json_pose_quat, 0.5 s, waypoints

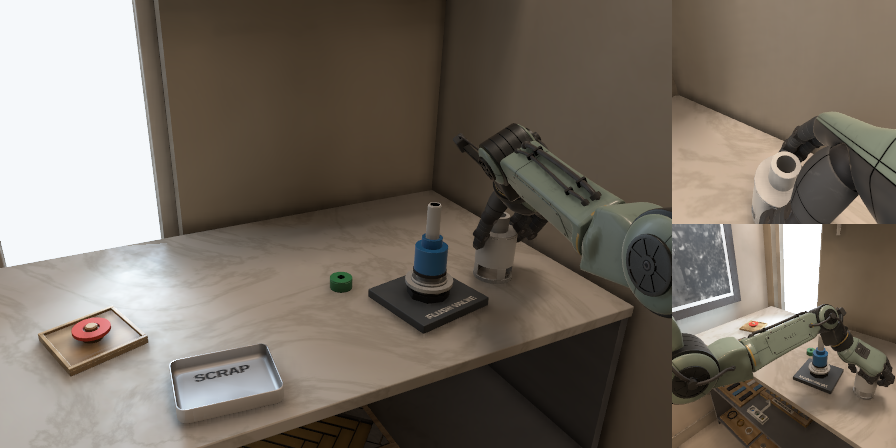R 671 -169 83, 40 6 -91, 15 -99 0, 67, tips 19 13 149, 31 99 150, 8 98 150, -14 52 67. Base. Camera -132 484 550, 84 -35 -41, -38 -92 1
{"arm": {"position": [0.671, -0.169, 0.083], "rotation": [0.017, -0.975, -0.076, -0.207], "gripper": 0.067, "thumb": [0.019, 0.013, 0.149], "index": [0.031, 0.099, 0.150], "middle": [0.008, 0.098, 0.150], "ring": [-0.014, 0.052, 0.067]}, "base": [0.000, 0.000, 0.000]}

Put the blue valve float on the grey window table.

{"arm": {"position": [0.670, -0.169, 0.084], "gripper": 0.090, "thumb": [0.019, 0.003, 0.149], "index": [0.031, 0.110, 0.150], "middle": [0.008, 0.110, 0.150], "ring": [-0.014, 0.050, 0.076]}}
